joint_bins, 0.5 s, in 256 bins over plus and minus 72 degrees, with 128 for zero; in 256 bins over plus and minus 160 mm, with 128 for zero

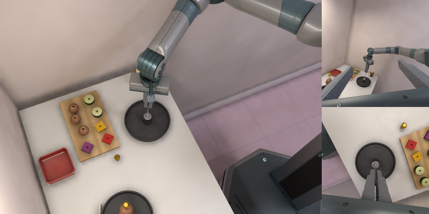R joints 67 71 -80 100 80 -79 156, 538 -502 156, 0 0 -100, 80 -60 0, 5. L joints 29 34 1 139 -74 68 9, 429 95 524, 12 -99 -7, -91 -14 38, 128. Torso joints 893. Camera 859 -3 1285, -28 -37 -89, -86 50 6

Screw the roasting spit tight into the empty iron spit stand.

128 128 127 128 128 128 132 31 128 128 128 128 128 128 128 255 128
